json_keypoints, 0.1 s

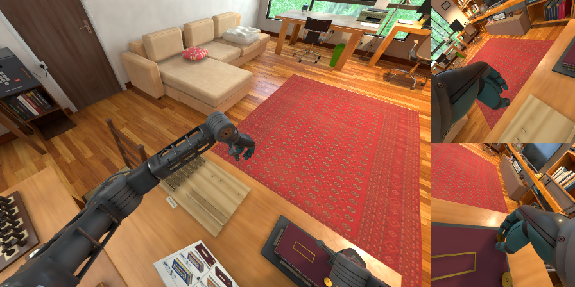R 463 -358 80, 1 -1 -100, 66 -75 1, 21, tips 15 27 125, 24 63 125, 6 62 126, -10 40 66. L 646 72 280, -2 3 -100, -73 69 3, 20, tips 15 -29 125, 24 -64 126, 6 -65 125, -10 -41 66. Base. Camera 233 28 818, 62 24 -75, 36 -93 0
{"right": {"points": [462.6, -357.4, 199.8, 450.1, -343.1, 79.6, 476.8, -373.5, 80.0], "thumb": [15.1, 27.4, 124.6], "index": [23.8, 63.4, 125.3], "middle": [6.5, 62.5, 125.6], "ring": [-9.8, 40.4, 65.6]}, "left": {"points": [648.3, 69.3, 400.4, 631.2, 86.2, 281.1, 660.6, 58.5, 279.8], "thumb": [14.6, -29.1, 124.7], "index": [23.6, -64.4, 125.6], "middle": [6.2, -64.6, 125.3], "ring": [-9.9, -40.5, 65.8]}, "base": [0.0, 0.0, 0.000]}

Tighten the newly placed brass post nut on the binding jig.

{"right": {"points": [462.2, -357.1, 199.4, 450.7, -343.9, 79.3, 475.3, -371.9, 79.6], "thumb": [15.1, 31.6, 123.5], "index": [23.3, 59.9, 124.8], "middle": [6.4, 61.8, 125.0], "ring": [-9.8, 39.9, 65.4]}, "left": {"points": [648.1, 69.4, 400.3, 631.0, 86.3, 281.0, 660.4, 58.7, 279.7], "thumb": [14.6, -29.2, 124.7], "ring": [-9.9, -40.5, 65.9]}}
